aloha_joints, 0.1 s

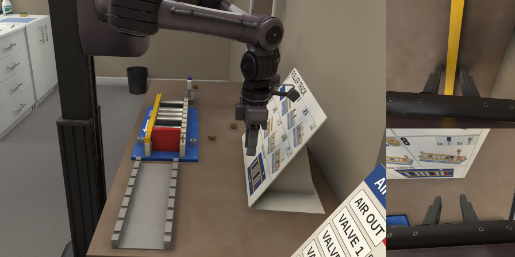R joints 103 74 -112 102 -79 1 -62, 436 -398 144, 0 0 -100, 0 -100 0, 33. L joints 82 28 -122 46 -59 18 26, 602 325 5, 0 0 -100, 100 0 0, 33. Torso joints 830. Base. Camera 286 -1234 573, 1 91 -42, 100 1 3
[1.438, 0.480, -2.127, 0.801, -1.023, 0.318, 0.449, 0.30, 1.791, 1.283, -1.963, 1.778, -1.380, 0.019, -1.087, 0.30, 0.830, 0.000, 0.000, 0.000]

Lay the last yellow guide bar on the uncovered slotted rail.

[1.439, 0.481, -2.126, 0.802, -1.024, 0.317, 0.450, 0.00, 1.790, 1.283, -1.963, 1.778, -1.380, 0.020, -1.087, 0.30, 0.830, 0.000, 0.000, 0.000]
